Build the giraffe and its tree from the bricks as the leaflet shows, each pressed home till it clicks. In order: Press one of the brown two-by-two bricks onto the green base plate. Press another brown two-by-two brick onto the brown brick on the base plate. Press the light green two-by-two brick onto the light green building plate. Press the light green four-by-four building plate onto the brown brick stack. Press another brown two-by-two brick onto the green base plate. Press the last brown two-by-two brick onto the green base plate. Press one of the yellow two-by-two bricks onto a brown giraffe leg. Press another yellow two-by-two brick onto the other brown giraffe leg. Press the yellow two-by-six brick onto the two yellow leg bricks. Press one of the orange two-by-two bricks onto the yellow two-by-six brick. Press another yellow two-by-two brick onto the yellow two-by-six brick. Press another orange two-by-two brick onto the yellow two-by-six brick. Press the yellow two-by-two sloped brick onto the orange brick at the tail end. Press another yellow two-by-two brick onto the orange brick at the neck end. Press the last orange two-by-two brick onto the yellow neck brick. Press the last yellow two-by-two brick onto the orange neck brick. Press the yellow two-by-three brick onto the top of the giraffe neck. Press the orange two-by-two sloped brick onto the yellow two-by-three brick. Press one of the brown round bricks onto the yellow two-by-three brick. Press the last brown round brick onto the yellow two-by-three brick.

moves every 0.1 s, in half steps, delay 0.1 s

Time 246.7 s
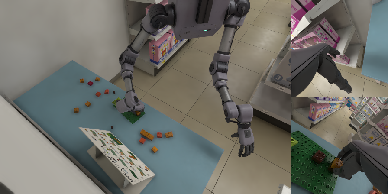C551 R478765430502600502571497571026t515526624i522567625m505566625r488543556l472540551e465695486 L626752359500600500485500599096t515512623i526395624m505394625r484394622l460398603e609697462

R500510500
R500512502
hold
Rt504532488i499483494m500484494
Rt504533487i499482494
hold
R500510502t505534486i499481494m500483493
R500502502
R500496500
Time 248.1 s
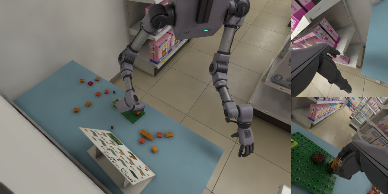C551 R478764431502600502571497571026t515526624i522567625m505566625r488543556l472540551e463694486 L626752359500600500485500599096t515512623i526395624m505394625r484394622l460398603e609697462

Rt503529490m500486495
Rt503528490
Ri499485495
Rm500487495
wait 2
R498504498
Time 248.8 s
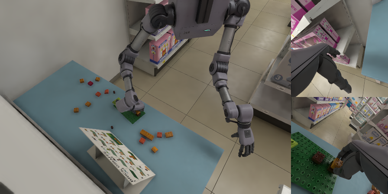C551 R478764431502600502571497571026t515526624i522567625m505566625r488543556l472540551e463694486 L626752359500600500485500599096t515512623i526395624m505394625r484394622l460398603e609697462

R498506498498500498500
R498508500
R498508502
R500508500
R502506498
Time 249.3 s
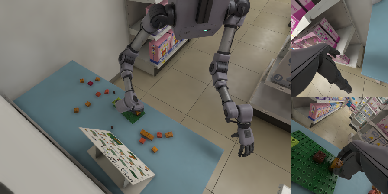C551 R478765430503600501571497571026t515526624i522567625m505567625r488543556l472540551e464694486 L626752359500600500485500599096t515512623i526395624m505394625r484394622l460398603e609697462

R502508500
R502510500t503530489i499484495m500485494
hold
R502510500t504533487i499482494m500484493
Rt504534487m500483493
Ri499481494
Rt504534486
R502514502
R502518502
R504522502
R504524502
